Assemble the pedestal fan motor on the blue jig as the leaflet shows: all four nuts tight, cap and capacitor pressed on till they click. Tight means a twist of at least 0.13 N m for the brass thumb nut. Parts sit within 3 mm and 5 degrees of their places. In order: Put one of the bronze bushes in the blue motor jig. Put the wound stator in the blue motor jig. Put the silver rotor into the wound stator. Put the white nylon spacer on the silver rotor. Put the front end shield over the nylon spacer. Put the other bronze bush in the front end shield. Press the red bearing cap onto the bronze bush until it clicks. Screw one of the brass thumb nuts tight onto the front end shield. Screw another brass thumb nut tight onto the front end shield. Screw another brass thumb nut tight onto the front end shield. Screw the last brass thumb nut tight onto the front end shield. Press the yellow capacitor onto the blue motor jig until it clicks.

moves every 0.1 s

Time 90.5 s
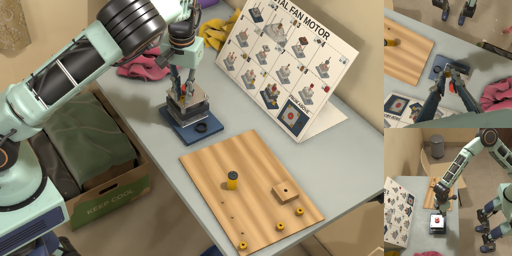C546 R494739508501600501407500536017e476628431

R501504501
R500507501
R500509500
R500508500
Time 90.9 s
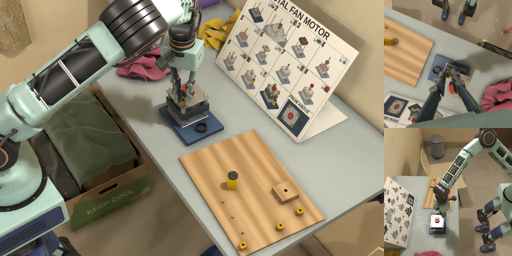C546 R494742508500600501407500536017e477629432

R500506500
R500503500
hold
hold
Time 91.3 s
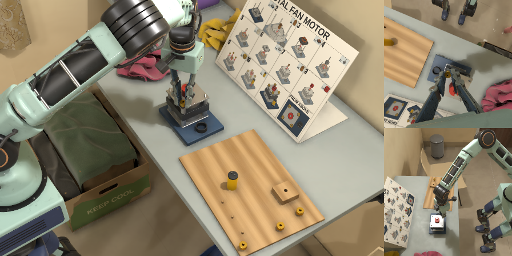C546 R494743508500600501407500536017e478630432

R500502500500525500500
R500502500500549500500
R500502500500558500500
R500501500500560500500
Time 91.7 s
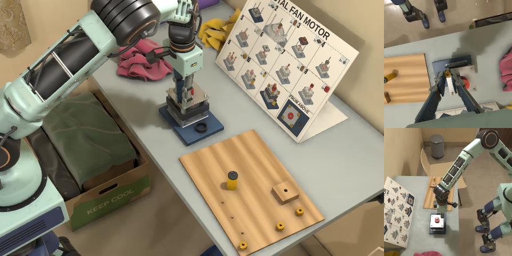C546 R494743508500600501450499587017e474626435

R500501500499560500500
R500501500499560500500
R500501500500559500500
R500501500500559499500
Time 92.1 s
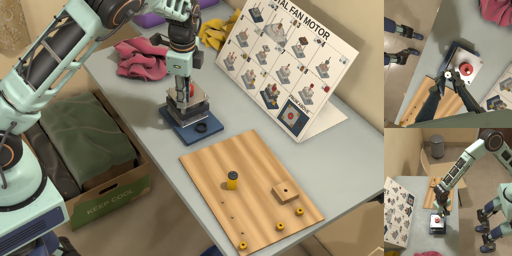C546 R494744507500600501538499592017e467621441

R500501500499558500500
R500501500499558500500
R500501500500559500500
R500501500500559500500
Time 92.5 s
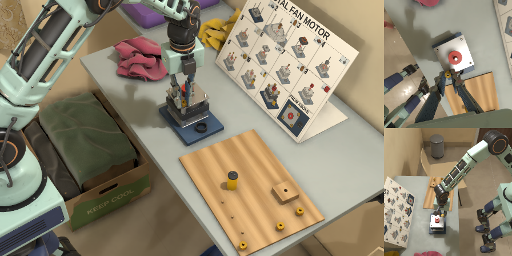C546 R494744507500600501596500528017e461618447

R500501500499559500500
R500501500499558500500e489497513
R500501500500558500500
R499501500500559500500
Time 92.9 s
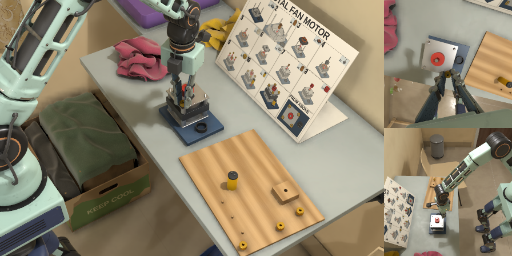C546 R494744507500600500582500443017e455616453

R499501500499559500500
R500501501500559500500
R500501501500558500500
R500501501500559500500
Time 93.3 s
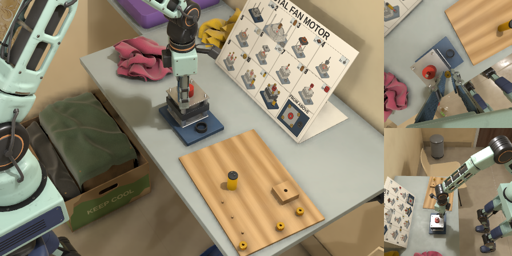C546 R494744507500600500507500400017e449616459

R500501501500559500500
R500501501500558500500
R500501501500558500500
R500501501500559500500
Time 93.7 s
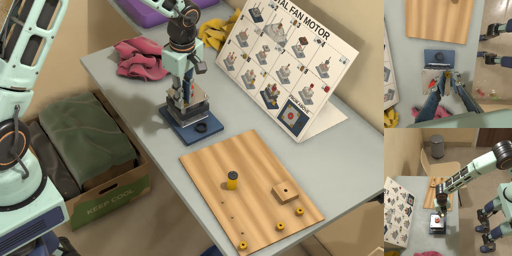C546 R494744507500600500427500432017e444616465

R500501501500558499500
R500501501499559500500
R500501501500558500500
R500501501500559499500
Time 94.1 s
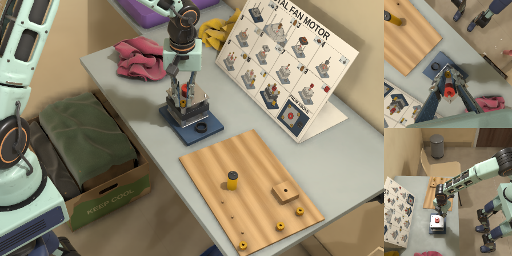C546 R494744507500600500401500514017e438618471

R500501501500559499500
R500500501500554500500
R500500501500534500500
hold
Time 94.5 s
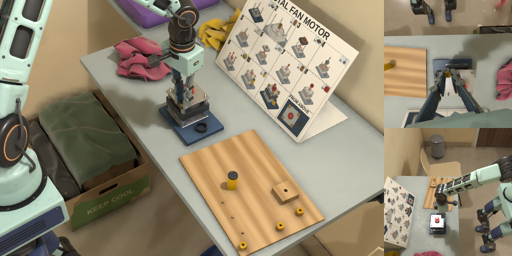C546 R494744507500600500429501570017e433620476

R500500501500501500500
hold
R500500501500500500510
hold
hold
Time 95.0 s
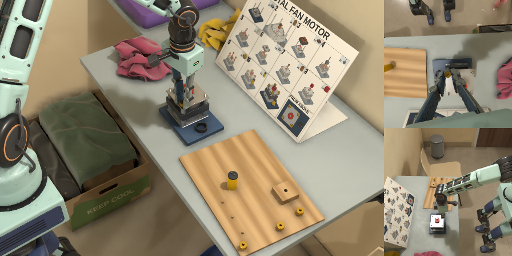C546 R494744507500600500429500571023e432620476

hold
R500500499500497500500
R500500499500486500500
R500500500500473500500
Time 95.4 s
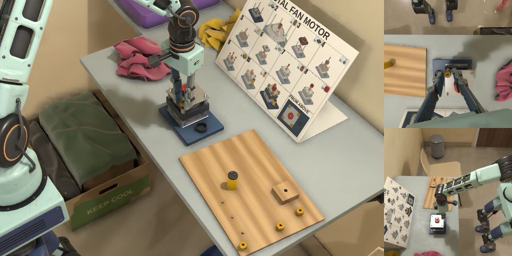C546 R494744507500600500423501564028e433620476

R500500500500458500500
R500500500500446500500
R500500500500441500500
R500500500500441500500e516495484
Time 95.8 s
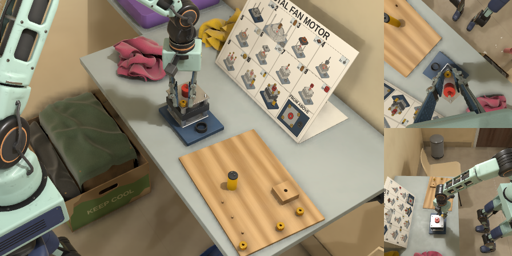C546 R494744507500600500400500495028e438618471

R500500500500442500500
R500500499500442500500
R500500500500441500500
R500500500500441500500
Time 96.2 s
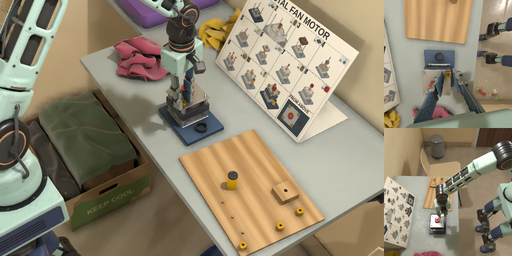C546 R494744507501600500442500419028e444616464

R500500499500442501500
R500500499499442501500
R500500500500442500500
R500500500500441500500
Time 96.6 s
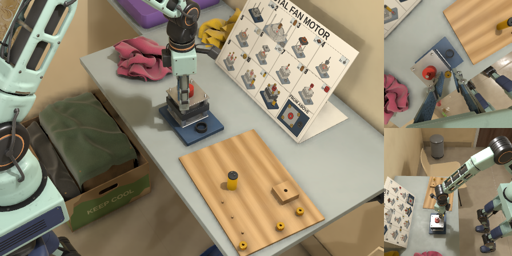C546 R494744507501600500526499403028e450616459

R500500499500441500500
R500500500500441501500
R500501500500442501500
R501501500500441500500
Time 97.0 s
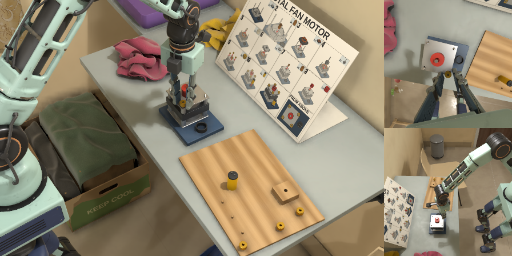C546 R494744507500600500592500461028e456616453

R500500500500442500500
R500499500500442500500
R500500500500442500500e516506485
R500501500500441500500
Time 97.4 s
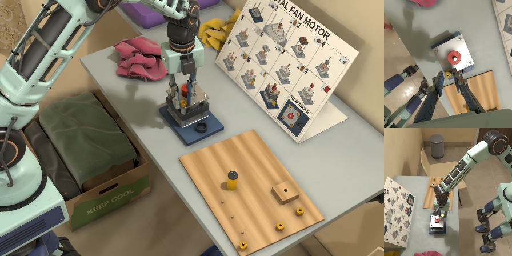C546 R494744507501600500589499546028e462618447

R500500500500441500500
R500500500499441500500
R500501500499442500500
R500500501500441501500
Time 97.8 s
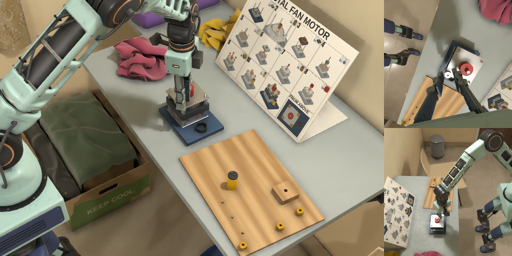C546 R494744508501600500520500598028e468622441

R500500500500441501500
R500500500500443500500
R500500500500450500500
R499500500500460501500
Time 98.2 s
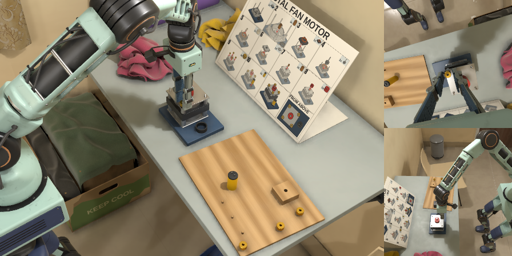C546 R494744508501600500440501580028e474626436

R500500501500472501500
R500501500500482500473
R500500500500490500500
hold
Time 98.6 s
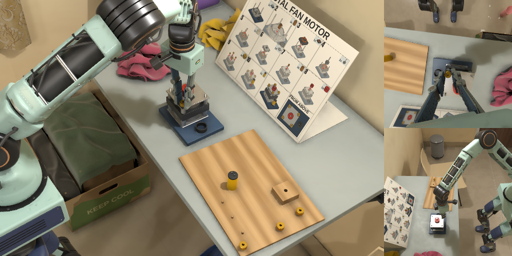C546 R494744508501600500418501558019e476628434

hold
R500500500500505500500
R500500500500525500500
R500500500500547500500e491491508
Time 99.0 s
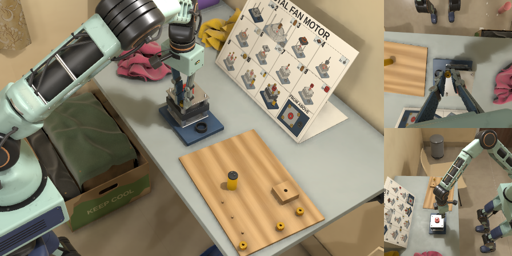C546 R494744508500600500428500570018e475627435

R500500500500557499500
R500500500500559499500
R500500500500559499500
R500500500500558500500
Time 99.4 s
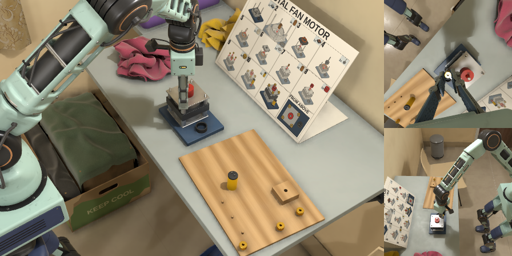C546 R494744508500600500508500600018e469622440

R500500500500559500500
R500500500500559499500
R500500500500558499500
R500500500500559500500
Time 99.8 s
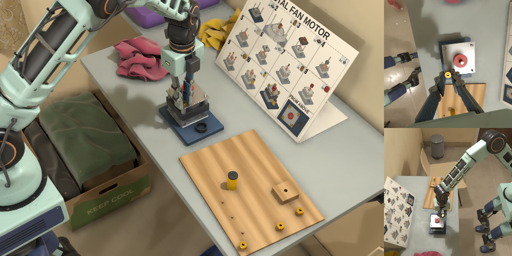C546 R494744507501600500582499557018e463618446

R500500500500559500500
R500500500499559500500
R500500500499558500500
R500500500500558500500
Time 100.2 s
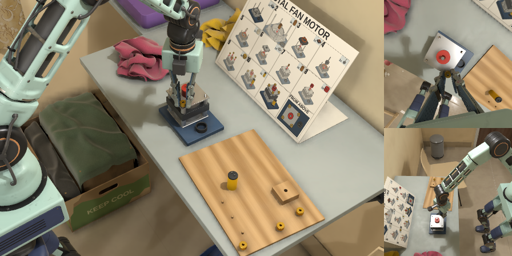C546 R494744507500600500596500471018e456617452

R500500500500558499500
R500500500500558499500
R500500500500559500500
R500500500500559500500
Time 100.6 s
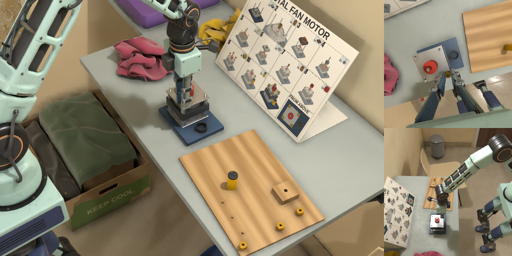C546 R494744507500600500538500407018e450616458

R500500500500559500500
R500500500500559500500
R500500500500558499500e488501511
R500500501499559499500
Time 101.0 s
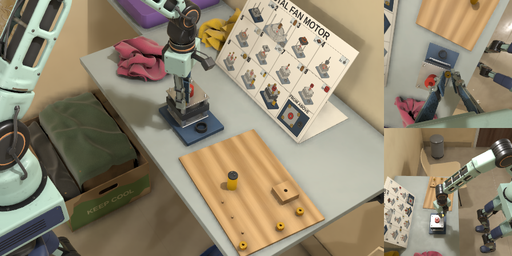C546 R494744507500600500452500412018e445616463

R500500501500559500500
R500500500500558500500
R500500500500559500500
R500500501500559499500
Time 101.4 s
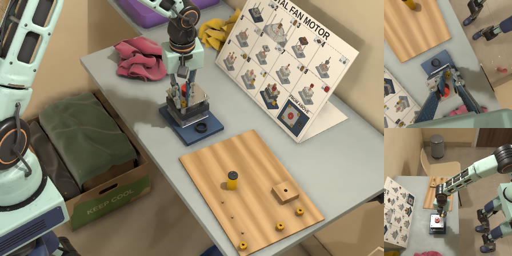C546 R494744507500600500401500483018e439617469

R500500501499559499500
R500500501500559500500
R500500501500558500500
R500500500500554500500e482510518
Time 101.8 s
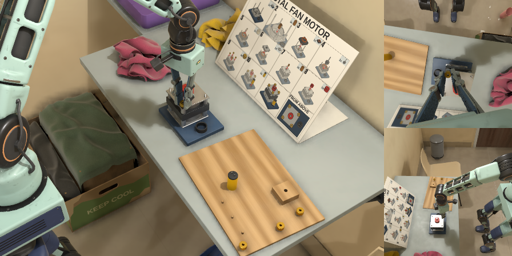C546 R494744507500600500425500566018e433620476

R500499501500534499500
R500499501499512499500
hold
R500499501500499500500
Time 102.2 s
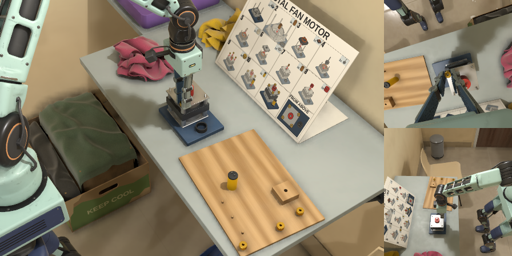C546 R494744507500600499449501586018e430622479

hold
hold
R500499501500499500510
hold
